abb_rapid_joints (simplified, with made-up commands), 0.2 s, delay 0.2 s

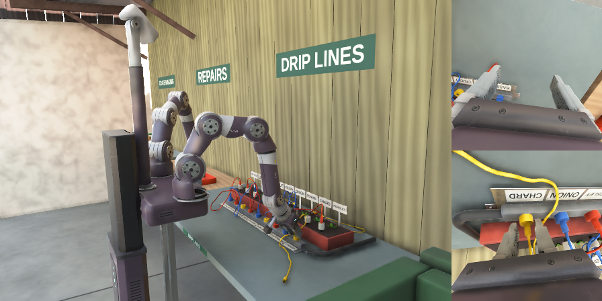R joints 17 27 58 88 -38 -32 9, 480 -243 62, 59 16 -79, -23 97 2, 32. L joints 43 23 28 103 0 27 -43, 323 433 156, 0 0 -100, 0 100 0, 94. Torso joints 781. Base. Camera -346 -1278 636, 44 88 -17, 89 -46 -4
T_ROB_R: MoveAbsJ [17.3,27.4,57.6,88.1,-37.9,-31.9,8.7], v10, fine, tool0;
T_ROB_R: g_MoveTo 32.1;
T_ROB_L: MoveAbsJ [43.0,22.6,27.7,103.0,0.0,26.7,-43.0], v10, fine, tool0;
T_ROB_L: g_MoveTo 94.0;
Set_torso [781.4];
Set_base [0.0,0.0,0.0];

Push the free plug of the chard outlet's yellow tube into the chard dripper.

T_ROB_R: MoveAbsJ [20.7,15.8,53.6,102.0,-46.5,-25.6,11.4], v300, fine, tool0;
T_ROB_L: MoveAbsJ [43.0,22.6,27.7,103.1,0.0,26.7,-43.1], v10, fine, tool0;
